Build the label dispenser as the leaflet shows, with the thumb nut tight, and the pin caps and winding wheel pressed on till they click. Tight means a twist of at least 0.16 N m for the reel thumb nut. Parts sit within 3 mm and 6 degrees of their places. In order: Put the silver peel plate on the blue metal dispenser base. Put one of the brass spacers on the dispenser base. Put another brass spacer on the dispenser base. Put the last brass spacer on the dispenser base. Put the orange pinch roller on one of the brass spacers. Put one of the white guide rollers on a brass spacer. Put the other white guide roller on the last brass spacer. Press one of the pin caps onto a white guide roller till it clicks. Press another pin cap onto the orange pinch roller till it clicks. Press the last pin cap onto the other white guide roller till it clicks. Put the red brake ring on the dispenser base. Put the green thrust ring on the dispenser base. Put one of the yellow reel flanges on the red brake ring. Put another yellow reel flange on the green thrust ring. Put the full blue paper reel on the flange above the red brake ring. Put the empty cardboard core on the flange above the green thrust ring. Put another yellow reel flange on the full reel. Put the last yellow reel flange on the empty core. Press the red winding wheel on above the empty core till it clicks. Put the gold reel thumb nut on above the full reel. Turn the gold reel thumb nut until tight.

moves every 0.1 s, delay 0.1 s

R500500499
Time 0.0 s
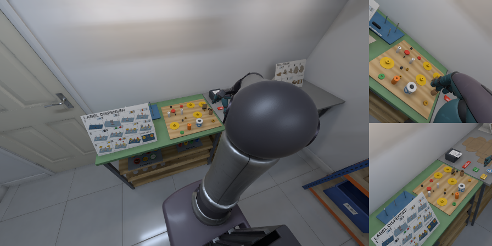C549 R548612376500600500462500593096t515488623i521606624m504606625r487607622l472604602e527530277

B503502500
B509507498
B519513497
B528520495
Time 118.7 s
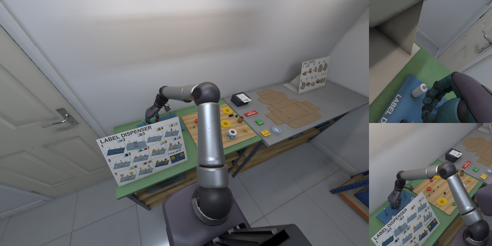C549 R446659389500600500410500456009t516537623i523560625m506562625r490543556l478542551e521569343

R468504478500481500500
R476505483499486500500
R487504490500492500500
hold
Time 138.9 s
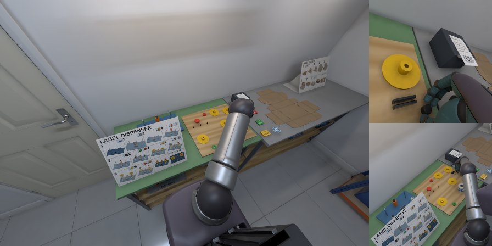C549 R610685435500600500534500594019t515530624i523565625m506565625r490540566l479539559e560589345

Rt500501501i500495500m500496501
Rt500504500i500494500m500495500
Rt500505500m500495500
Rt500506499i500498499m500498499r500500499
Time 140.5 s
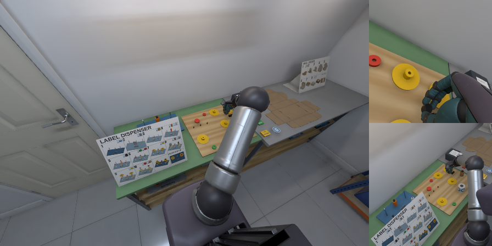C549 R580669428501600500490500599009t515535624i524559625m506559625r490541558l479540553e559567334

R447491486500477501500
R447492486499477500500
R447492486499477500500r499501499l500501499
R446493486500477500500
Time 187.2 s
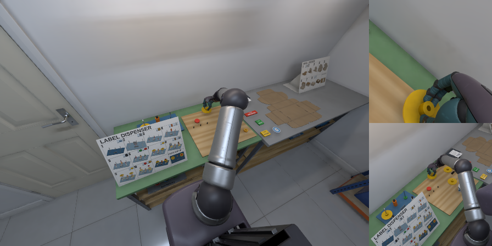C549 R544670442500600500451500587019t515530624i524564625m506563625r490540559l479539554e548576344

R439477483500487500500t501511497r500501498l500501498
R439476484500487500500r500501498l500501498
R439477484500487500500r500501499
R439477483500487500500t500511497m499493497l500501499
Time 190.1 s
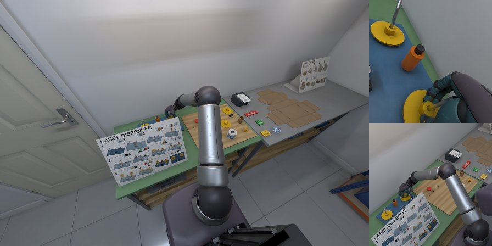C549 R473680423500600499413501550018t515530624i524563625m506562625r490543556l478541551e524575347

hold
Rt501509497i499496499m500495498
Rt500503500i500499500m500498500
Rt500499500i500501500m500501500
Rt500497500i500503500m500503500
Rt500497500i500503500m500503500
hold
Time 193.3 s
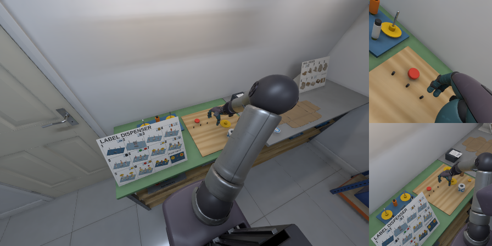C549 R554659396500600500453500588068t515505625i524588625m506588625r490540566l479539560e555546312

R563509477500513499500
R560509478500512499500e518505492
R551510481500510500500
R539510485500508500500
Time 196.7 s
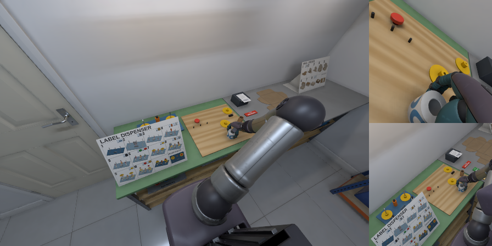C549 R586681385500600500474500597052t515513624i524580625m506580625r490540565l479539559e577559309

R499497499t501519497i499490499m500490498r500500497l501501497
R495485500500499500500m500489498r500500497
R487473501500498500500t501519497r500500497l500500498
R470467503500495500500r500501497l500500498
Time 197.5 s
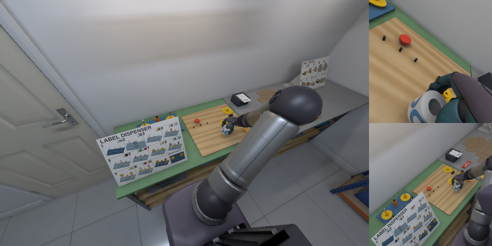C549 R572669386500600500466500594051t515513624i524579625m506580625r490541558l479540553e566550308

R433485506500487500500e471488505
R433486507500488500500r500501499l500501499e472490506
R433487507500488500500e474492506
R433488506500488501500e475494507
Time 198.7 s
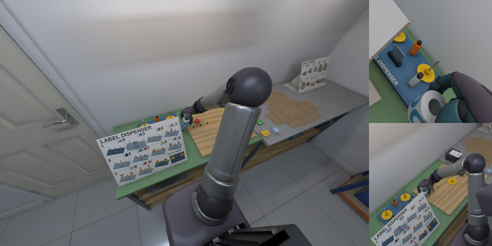C549 R501656394500600500428500569051t515513624i524579625m506580625r490542556l478542551e538543315

R434490507500488501500
R433490506500488501500
R433490506501488500500
R433491506501487500500
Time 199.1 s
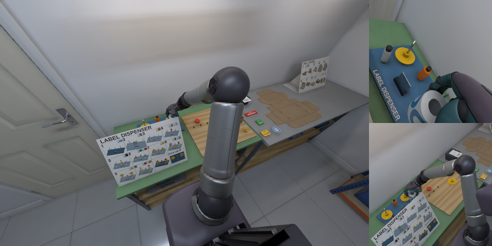C549 R478653396500600499418500557051t515513624i524579625m506580625r490542556l478542551e528545320

R433491506500487500500e464514515
R434492507500487500500e463516516
R434493507500488501500
R434494506501488501500
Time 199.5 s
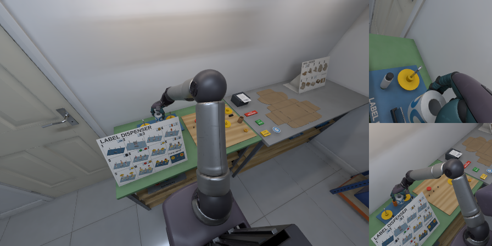C549 R454650399500600499410500544051t515513624i524579625m506580625r490542556l478542551e516550325

R436496506501488501500
R445499505501490500500
R459502504500492500500
R476502502
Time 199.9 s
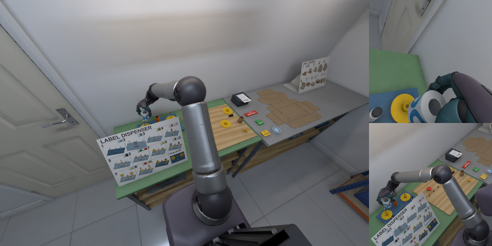C549 R431649401500600500405500530051t515513624i524579625m506580625r490542556l478542551e504558331

hold
hold
Rt500519497r500501500
R501499499
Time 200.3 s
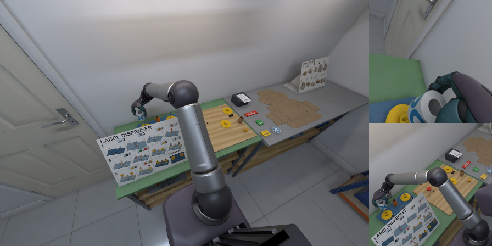C549 R425650402500600500404500526051t515513624i524579625m506580625r490542556l478542551e500562333

hold
hold
R502499499
R503498500
R503498500
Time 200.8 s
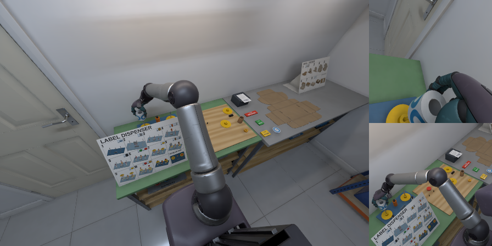C549 R425650401500600500404500526051t515513624i524579625m506580625r490543556l478542551e501562333

hold
hold
hold
R501512499
R501526498501500500500
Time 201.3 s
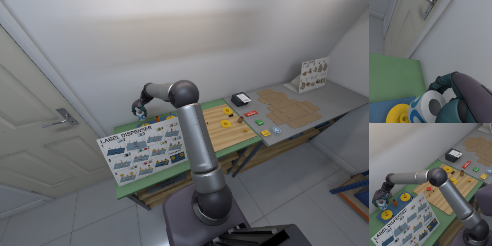C549 R425650402500600500404500526051t515513624i524579625m506580625r490543556l478542551e501561333

R501538498
R501542498
R501544499
R501543499
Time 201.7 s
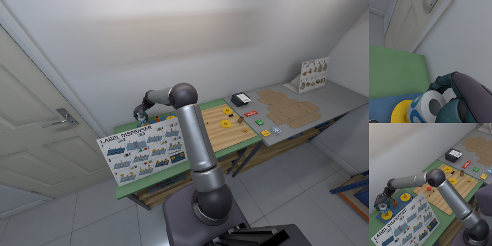C549 R425663401500600500404500526051t515513624i524579625m506580625r490543556l478542551e500566337

R502536499
R501526499
R501514499
R501506499
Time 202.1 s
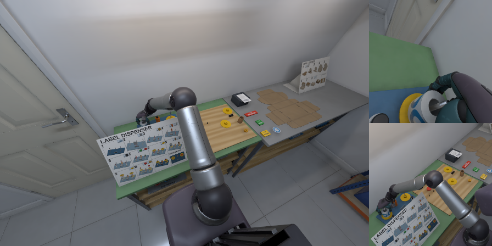C549 R425676401500600500404500526051t515513624i524579625m506580625r490543556l478542551e500573341

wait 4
Rt501510499i500495499m500495499
Rt501500500i500499500m500499500
Rt500498500i500502500m500502500
Rt500497500i500504500m500504500
hold
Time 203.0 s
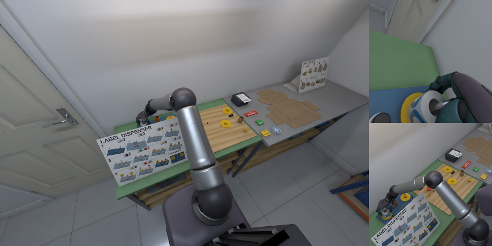C549 R425677401500600500404500526055t515511624i524581625m506582625r490543556l478542551e500574342

hold
R501491500t500496500i500504500m500504500r500498504l500499503
R501477500r500499503
R501461500t500506500i500495500m500495500r500498509l501498508
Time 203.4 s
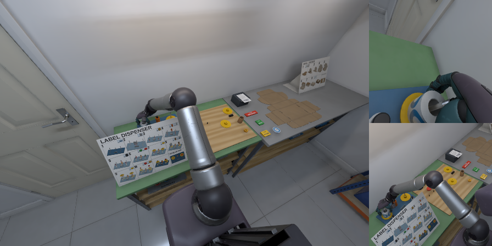C549 R425675401500600500404500526062t515508624i524585625m506586625r490542558l478541553e500574342

R501448499t500506500i500494500m500495500e499474481
R511446500500501500500m500495500
R527453502500504500500t500499500i499500500
R545467504500508500500t500505500i499498500m500497500
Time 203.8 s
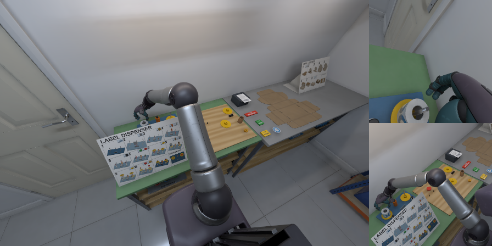C549 R427659402500600501404500527053t515513624i524580625m506581625r490540566l479539560e501565336

R557479505500510500500t500503500i500497500m500496500
R564488505500511500500t500506500i500496500r500500499l500500499
R567494506500511500500t500499500i501500500m500499500r500500501l500499500
R567498506500511500500t500507499i500497500m500497499r500500499l500500499
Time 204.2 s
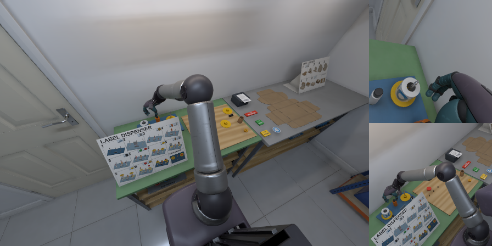C549 R446651404500600501408500538045t515517624i524577625m506577625r490540566l479539559e511556331

R567500506499511500500t500499500i500500501m501500500r500500501l500500501
R567501505499511500500i500499500m500501500
R567502505500511500500i500501500m500501501
R566502505500511500500e524493491
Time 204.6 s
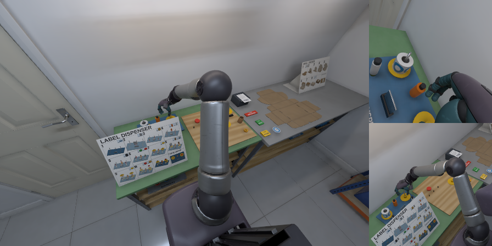C549 R470651406500600501414500551045t515517624i524577626m506577625r490540566l478539560e522551328

R566503506500511500500
R566503506500512500500
R567504505500512500500
R567504506500511499500
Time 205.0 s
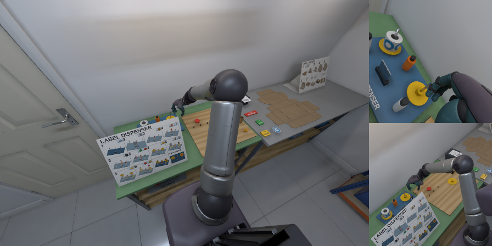C549 R493653409499600501422499562046t515516624i524577625m506577626r490540567l478539560e532549325

R566505505500511499500
R566505506500511500500
R566505505500512500500
R566505506500511500500
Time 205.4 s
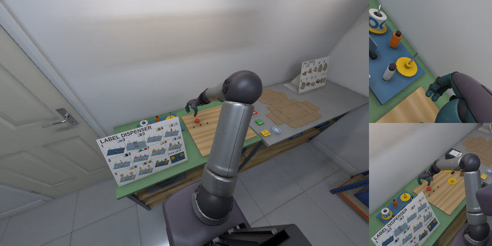C549 R516654411500600501431499573046t515516624i524577625m506577626r490540567l478539560e540549323

R565505505499511500500
R565506505499511500500
R566505505500512500500
R566506505500512500500e519510503
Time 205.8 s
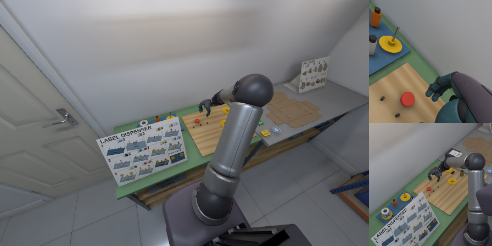C549 R539657413500600500442500581046t515516624i524577625m506577626r490540567l478539560e548551323

R566505505500511500500e518512504
R565506506500511500500
R565506505500511499500
R565506505500511499500
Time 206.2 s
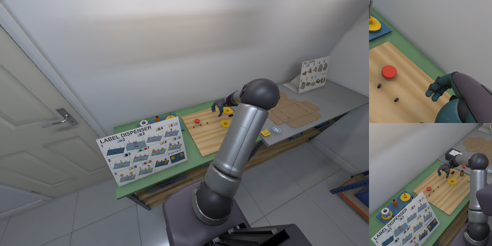C549 R562659416499600500454500589046t515516624i524577625m506577626r490540567l478539560e555555324

R566505505500511499500
R566505505501512500500
R565506505501512500500
R564506505500512500500
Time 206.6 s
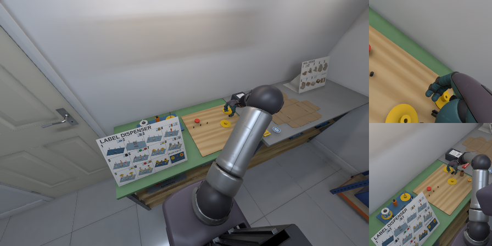C549 R586661418500600500467500594046t515516624i524577625m506577626r490540567l478539560e563562327

R564507505500511500500
R558507504500510500500
R547507503501508499500
R531505502501506499500
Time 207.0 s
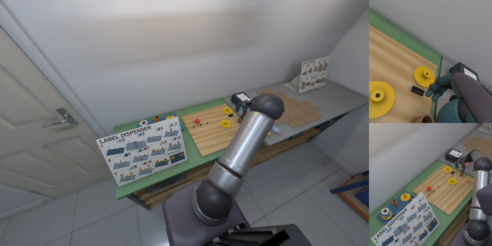C549 R607664420499600499479500598046t515516624i524577625m506577626r490540567l478539560e570571329

R516503500
hold
hold
R499499499
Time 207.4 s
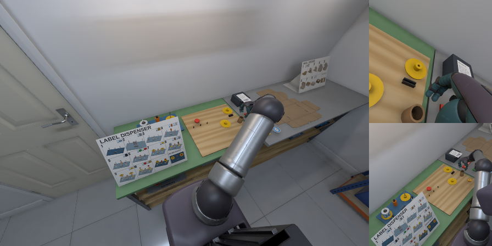C549 R614665421500600500483500599046t515516624i524577625m506577626r490540567l478539560e573576330

hold
hold
hold
R498498499
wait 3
R499510498
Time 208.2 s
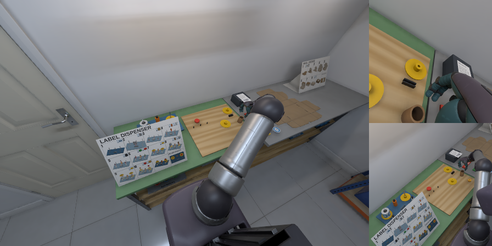C549 R613665421500600500483500599046t515516624i524577625m506577626r490540567l478539560e573576330

R498522498
R498532498
R499534498t500501500m500499499
R500529498500500500500t500505500i500497500m500497499r500500499l501500499
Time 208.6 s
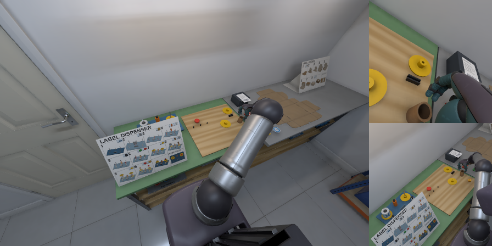C549 R613673421500600500483500599046t515516624i524577625m506577626r490540567l478539560e575579331

R500522498t500503500
R500512499t500505500m500498500l500500499
Rt500499500
Rt500499500
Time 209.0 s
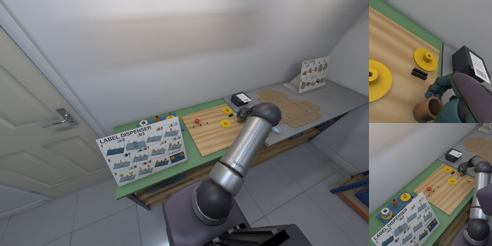C549 R613680420500600500483500599038t515521624i524574625m506574625r490540566l479539559e577583332

Rt500504500i500495500m500496500
Rt500505500
Ri500495500m500496500
Rt500501500i500495500m500496500
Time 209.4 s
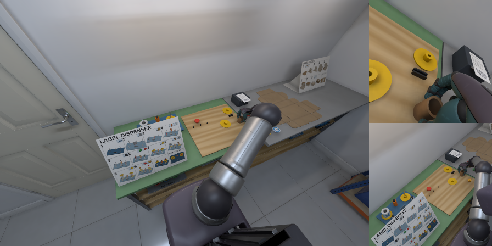C549 R613681420500600500483500599032t515523624i524570626m506571625r490540566l478539559e577584332

Rt500502500i500499500m500499500
Rt501507498i499497499m500498499r500500499
R498497499t501513497i499496498m500497498r500500497l501500497
R493489499500499500500t501514497i499494499m500495499e493491501
R484479499500497500500i499493499m500494499r500500497
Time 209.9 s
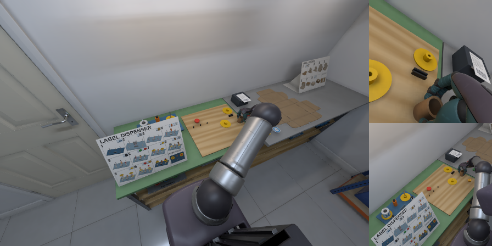C549 R613680420500600500483500599030t515524624i523569625m506570625r490540564l479539558e577584332

R466475500500494500500r500500497l501501498
R449477500500491500500t501511498m500494498l501501498
R438480501500489500500r500500497l500500498
R434482500500488500500l500500498
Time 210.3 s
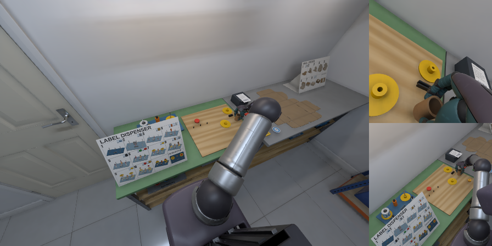C549 R603674421500600500477500597029t515525624i523569626m506570625r490540561l479540555e572576332

R432484500500488500500t501512497r500501497l500500498
R432485500500488500500
R432485500500488500500l500501498
R432485501500488500500
